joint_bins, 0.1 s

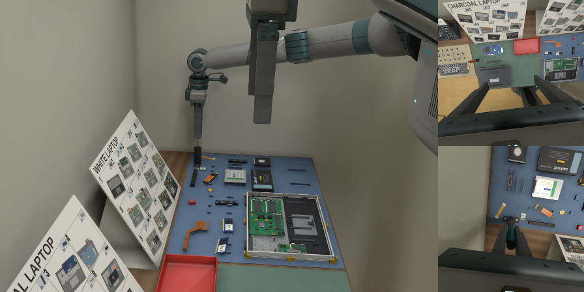R joints 59 59 -65 53 79 -78 -6, 613 -673 117, 0 0 -100, 4 100 0, 19. L joints 118 43 -91 117 -64 96 -105, 486 192 513, 0 0 -100, 0 -100 0, 128. Torso joints 874. Base. Camera 550 908 736, -1 -92 -39, -100 -1 3

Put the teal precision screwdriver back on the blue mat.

126 127 128 126 128 130 127 1 128 128 128 128 128 128 128 255 128 128 128 128
